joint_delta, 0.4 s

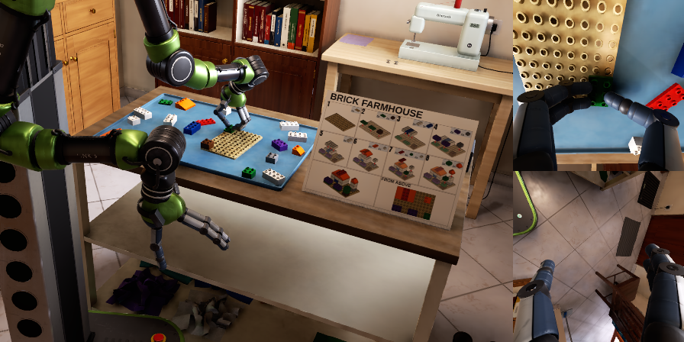R joints 1 -33 129 0 -105 0, 307 -227 122, 52 -2 -86, 86 -3 52, 126, tips 0 -75 146, 12 74 147, -12 74 147. L joints 49 13 69 -39 -95 -72, 315 595 25, -1 0 -100, -91 41 1, 15, tips 0 16 128, 12 -16 131, -12 -16 131. Torso joints 724. Base. Camera 440 -1108 817, -1 87 -49, 100 5 7

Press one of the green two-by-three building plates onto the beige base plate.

R499500500500499501500i500500500m500500500 L501507487501504503485t500494497i500505498m500505498 B500500500
